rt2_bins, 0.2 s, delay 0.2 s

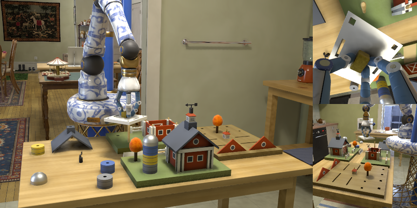R 391 216 163, 1 -1 -100, 44 90 0, 21, tips 0 -30 148, 10 8 147, -10 8 147. Base. Camera 1735 367 488, -98 -3 -21, -4 100 2

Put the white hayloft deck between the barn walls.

0 101 148 128 128 129 100 246 128 133 126 126 127 126 127 126 127 128 128 128
